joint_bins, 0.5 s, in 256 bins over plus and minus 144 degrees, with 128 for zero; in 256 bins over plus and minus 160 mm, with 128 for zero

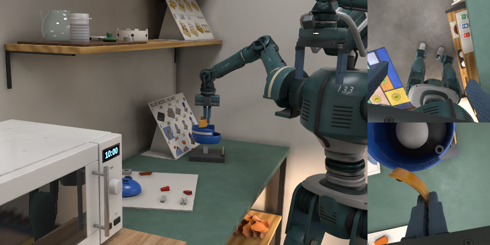R joints 46 134 -96 81 -49 62 66, -5 -715 205, 0 1 -100, -73 68 1, 3. L joints 153 30 -111 97 -36 99 -119, 332 118 508, 0 0 -100, 0 -100 0, 110. Torso joints 492. Base. Camera 1262 796 619, -59 -78 -21, -80 60 2

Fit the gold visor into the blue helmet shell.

139 121 117 101 132 137 110 0 128 128 128 128 128 128 128 255 128 128 128 128
